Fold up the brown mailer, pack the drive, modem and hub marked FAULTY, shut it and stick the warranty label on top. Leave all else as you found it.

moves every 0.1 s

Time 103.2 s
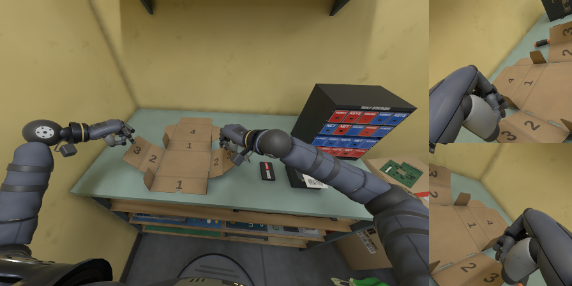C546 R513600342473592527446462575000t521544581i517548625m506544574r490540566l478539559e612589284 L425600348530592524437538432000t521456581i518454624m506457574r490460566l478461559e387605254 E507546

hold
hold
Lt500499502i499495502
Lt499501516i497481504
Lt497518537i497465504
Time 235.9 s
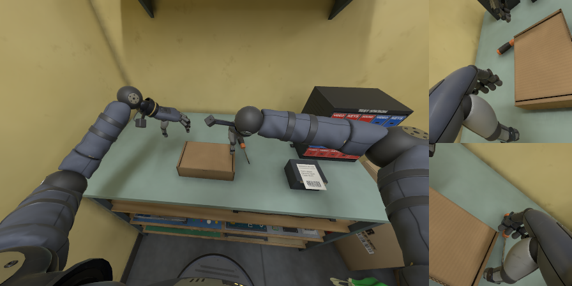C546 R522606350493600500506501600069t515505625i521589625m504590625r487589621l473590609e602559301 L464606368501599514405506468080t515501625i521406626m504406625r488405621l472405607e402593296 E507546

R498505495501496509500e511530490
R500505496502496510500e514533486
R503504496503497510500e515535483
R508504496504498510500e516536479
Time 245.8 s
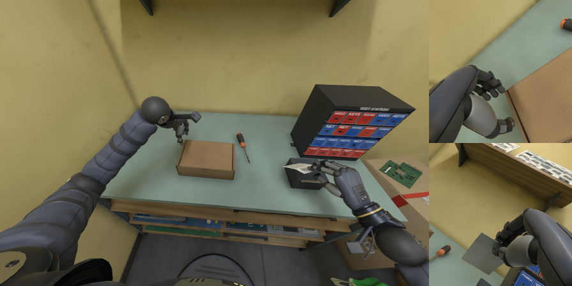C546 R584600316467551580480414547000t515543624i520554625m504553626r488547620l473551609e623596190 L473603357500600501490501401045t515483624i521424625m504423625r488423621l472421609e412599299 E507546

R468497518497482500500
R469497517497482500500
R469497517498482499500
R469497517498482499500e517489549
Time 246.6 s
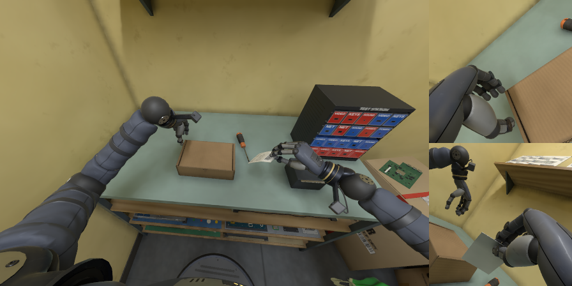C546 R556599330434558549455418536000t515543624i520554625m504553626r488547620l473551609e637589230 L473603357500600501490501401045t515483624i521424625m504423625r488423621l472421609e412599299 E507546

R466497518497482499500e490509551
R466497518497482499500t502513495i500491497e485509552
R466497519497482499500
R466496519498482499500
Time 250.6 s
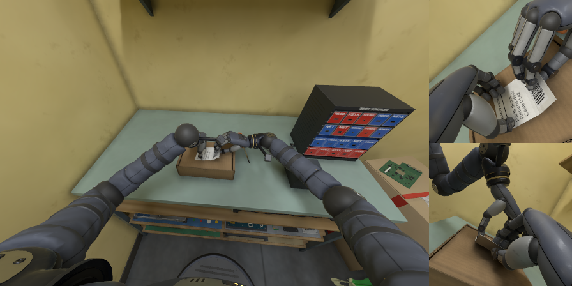C546 R509620353422562492437423506007t515537624i521559625m504559626r488553620l473557609e595601289 L491623355500600501490501401044t515483624i521424626m504424626r488423621l472421609e423609297 E507546

Rt500489500r500510501l499509500
Rt500492500r500507501l500504500 Lm500499500
Rl500502500
Rr500502501
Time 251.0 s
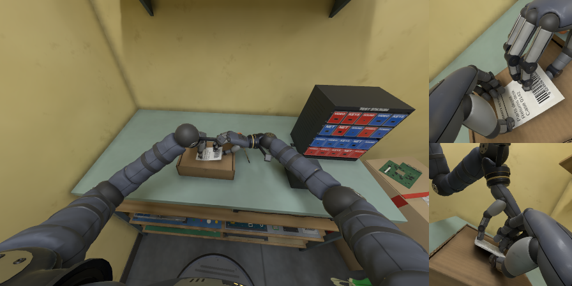C546 R509620353422562492437423506021t515527624i521563625m504563626r488563621l472565609e595601289 L491623355500600501490501401044t515483624i521424626m504424625r488423621l472421609e423609297 E507546

Rt501499500
Rt501500500 Li499498500
Rt501501501
Lm501499500
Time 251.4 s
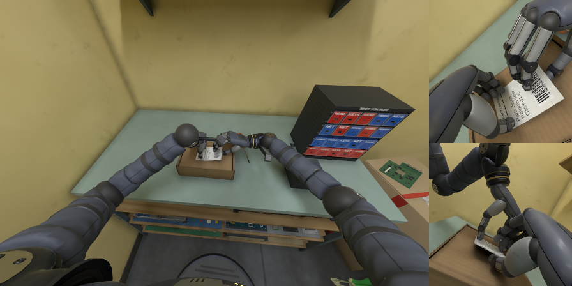C546 R509620353422562492437423506021t515527624i521563625m504563626r488564622l473566609e594601289 L491623355500600501490501401044t515483624i521424626m504424625r488423621l472421609e423609297 E507546

R503499500t500503500
R507498500 Li500498500
R512497499
R516496499
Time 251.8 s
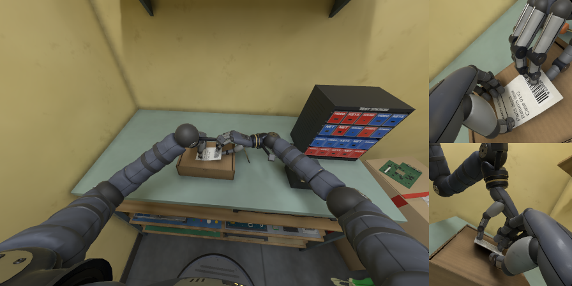C546 R513619353422563492437423506018t515530624i521563625m504563626r488564622l473566609e597600288 L491623355500600501490501401045t515483624i521424625m504423625r488423621l472421609e423609297 E507546

R524491497
R536482494
R543476487 L499500500m499500500
R542476477 L499494500
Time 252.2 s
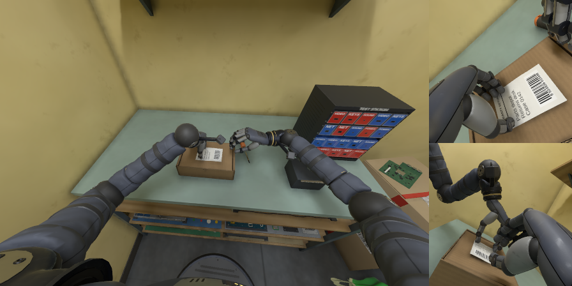C546 R529611349422563492437423506018t515530624i521563625m504563626r488564622l473566609e607597283 L491623355500600501490501401045t515483624i521423625m504423625r488423621l472421609e423609297 E507546

R540477471 L509490499
R539476469 L527490497i500501500
R530481475 L530499496
R515491488 L517510498
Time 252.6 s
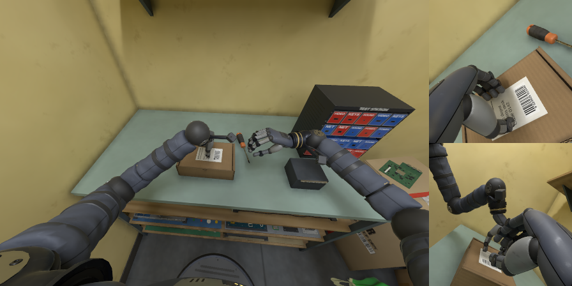C546 R542603338422563493437423506018t515530624i521563625m504563626r488564622l473566609e622592271 L499620354500600500490500401045t515483624i521423625m504423625r488423621l472421609e430608301 E507546

L504514500
hold
L498500500
L499494500
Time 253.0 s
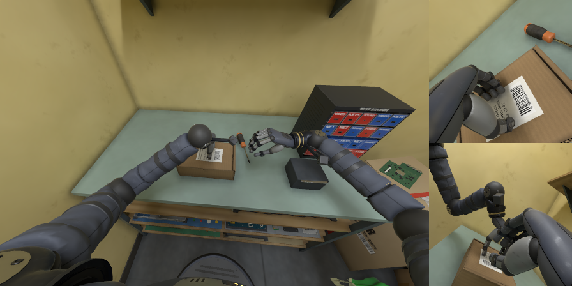C546 R543602337422563492437423506018t515530624i521563625m504563626r488564622l473566609e623592270 L501623354500600501490501401044t515483624i521424625m504423625r488423621l472421609e432609300 E507546

L509490499
L526491497
L528499497e523497508
Re498504500 L516510498e510501502
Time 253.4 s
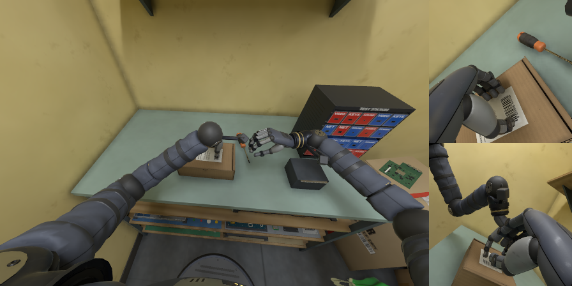C546 R543602337422562492437423506018t515530624i521563625m504563626r488564622l473566609e623592270 L509621353500600500490500401045t515483624i521424625m504423625r488423621l472421609e438608303 E507546

L504513499
L499508500
hold
hold
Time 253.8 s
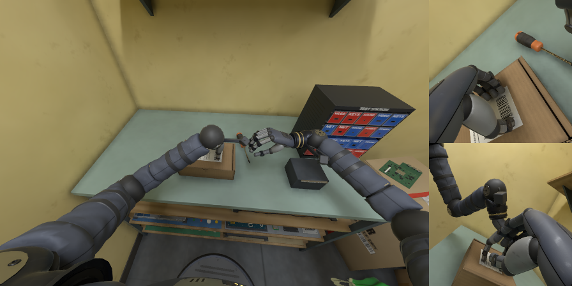C546 R543602337422562492437423506018t515530624i521563625m504563626r488564622l473566609e622593270 L510623353500600501490501401044t515483624i521424625m504423625r488423621l472421609e439609302 E507546

hold
Lm501500500
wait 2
R500501501
hold
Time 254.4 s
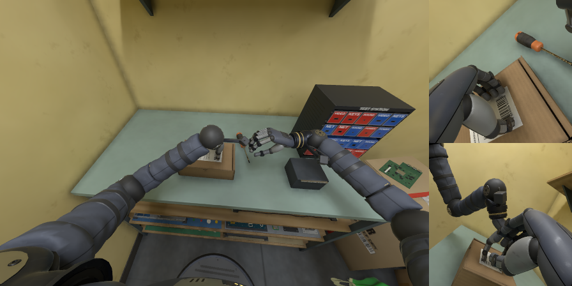C546 R543602338422562492437423506018t515530624i521563625m504563626r488564622l473566609e622593270 L510623353500600501490501401044t515483624i521424625m505423625r488423621l472421609e438609302 E507546

hold
hold
Rt500492500i500509500m500509500r500509500l500509500 L498496500t500509500i500489500m499491500r500492500l500491500
Rt500484500i500517500m500516500r500514500l500515500 L497486500t500517500i500478499m499483500r500483500l500484498
Rt500481500i500519500m500519500r500519500l500516500 L488472501t500516500i500481499m500484500l500486497
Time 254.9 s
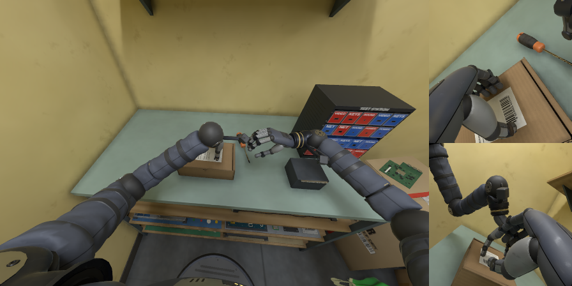C546 R543602337422562492437423506034t515522624i521572626m504572626r488572622l472574609e622593270 L509620353500600501490501401063t515491625i521413625m504414625r488414622l472411609e439608303 E507546

R500499500 L477465502i500492500m500491500r500491500
L464469504i500501501
Rl500504500 L457478504l501500500
L453483505l500500501
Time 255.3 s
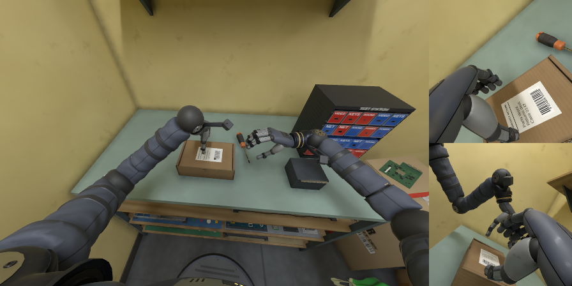C546 R543602338422562492437423506060t515509624i521584626m504584626r488585622l472586609e622593270 L493607355500600500490500401080t515501624i521406626m504406625r488405622l473404607e430603304 E507546

L453485505
L453485505e464489491
L453485504l500499500
L453486505
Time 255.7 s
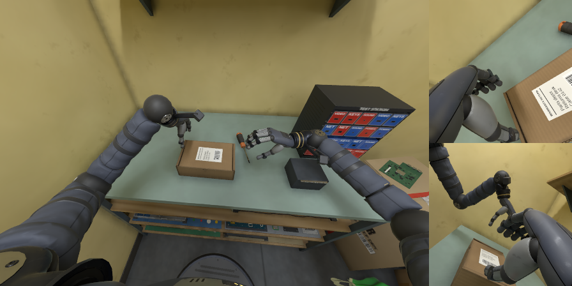C546 R543602338422562492437422506060t515509624i521584626m504584626r488585622l472587609e622593270 L475601356500600500490500401080t515501624i521406626m504406625r488405622l472406607e415600300 E507546

L456487504
L472491503
hold
hold
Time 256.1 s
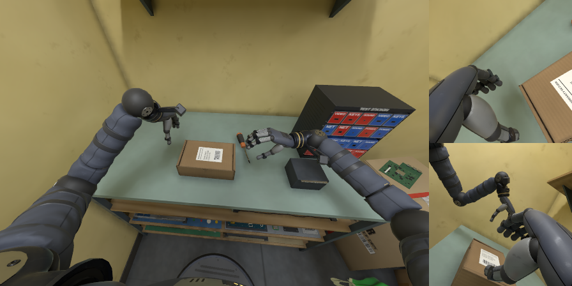C546 R543602338422562492437423506060t515509624i521584626m504584626r488585622l472587609e622593270 L463598358500600500490500401080t515501624i521406626m504406625r488405622l472404607e407597297 E507546

hold
hold
hold
hold
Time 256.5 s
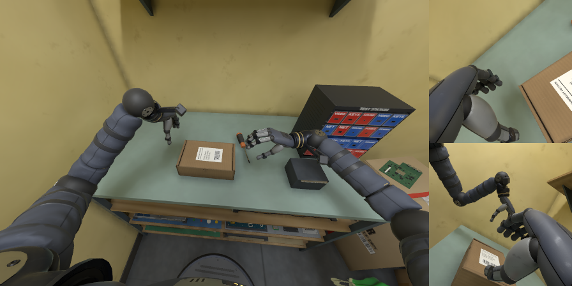C546 R543602338422562492437423506060t515509624i521584626m504584626r488585622l472587609e622593270 L463598358500600500490500401080t515501624i521406626m504406625r488405622l472404607e407597297 E507546

R500499499
hold
R500500499
hold
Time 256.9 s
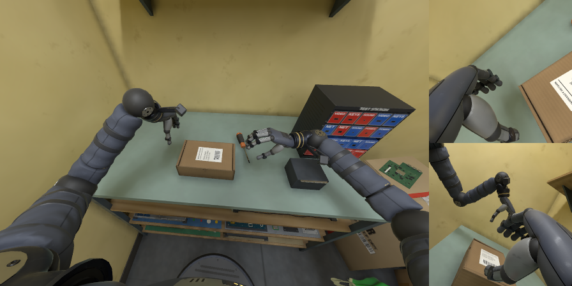C546 R543602337422562492437423506060t515509624i521584626m504584626r488585622l472587609e622593270 L463598358500600500490500401080t515501624i521406626m504406625r488405622l472404607e407597297 E507546

hold
hold
hold
hold
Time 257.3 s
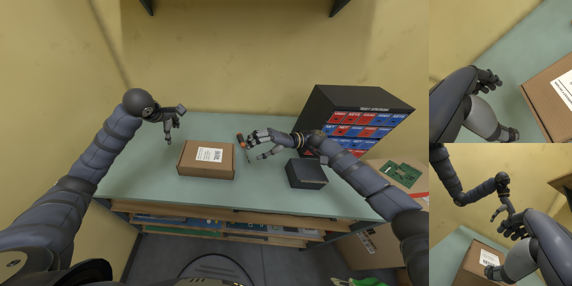C546 R543602337422562492437423506060t515509624i521584626m504584626r488585622l472587609e622593270 L463598358500600500490500401080t515501624i521406626m504406625r488405622l472404607e407597297 E507546

hold
hold
hold
hold
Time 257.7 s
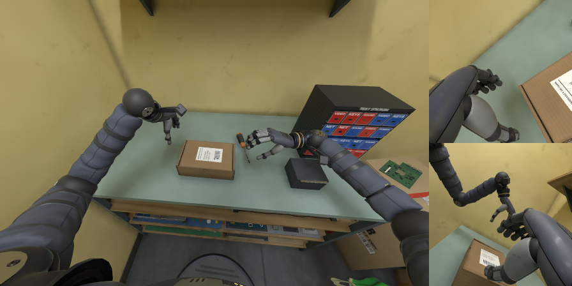C546 R543602337422562492437423506060t515509624i521584626m504584626r488585622l472587609e622593270 L463598358500600500490500401080t515501624i521406626m504406625r488405622l472404607e407597297 E507546

done
